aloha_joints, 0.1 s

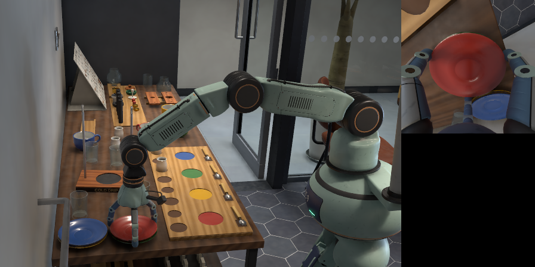R joints -8 67 52 -1 55 -28, 652 90 26, 0 -1 -100, 80 60 0, 134, tips 0 -76 146, 65 38 147, -64 37 147. Torso joints 304. Base. Camera 601 1340 834, -10 -92 -37, -99 9 5
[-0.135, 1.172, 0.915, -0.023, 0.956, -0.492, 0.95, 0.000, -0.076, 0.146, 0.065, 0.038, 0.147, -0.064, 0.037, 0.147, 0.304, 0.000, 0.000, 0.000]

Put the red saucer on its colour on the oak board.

[-0.135, 1.173, 0.917, -0.022, 0.953, -0.493, 0.82, 0.000, -0.059, 0.151, 0.044, 0.024, 0.152, -0.045, 0.026, 0.151, 0.304, 0.000, 0.000, 0.000]
